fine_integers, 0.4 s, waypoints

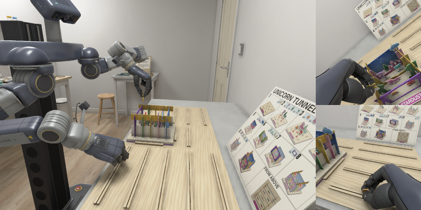R 401 -265 839, 7 57 -82, 100 -4 5, 0, tips 14 40 124, 24 52 126, 6 52 125, -10 43 56, -22 42 51. L 422 45 984, 6 0 -100, -100 1 -6, 0, tips 15 -40 124, 23 -53 125, 6 -52 125, -10 -43 55, -22 -42 50. Base. Camera 605 -808 1197, -13 95 -29, 99 14 1
40144,-26472,83853,-19194,-18670,-6570,0,1415,3958,12389,2370,5195,12565,555,5248,12486,-1006,4259,5599,-2198,4155,5070,42150,4492,98394,-21785,22031,-665,0,1462,-3977,12390,2315,-5297,12483,591,-5157,12540,-1002,-4315,5544,-2213,-4160,5049,0,0,0

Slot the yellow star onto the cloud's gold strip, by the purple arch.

40146,-26521,83820,-19190,-18666,-6572,0,1360,4955,12053,2263,4707,12335,580,4734,12197,-1051,4208,5657,-2166,4155,5059,42529,-4874,99334,-21769,22067,-702,29,1484,-5074,11993,2226,-4837,12273,562,-4593,12211,-1013,-4335,5524,-2181,-4159,5041,-2,-4,0
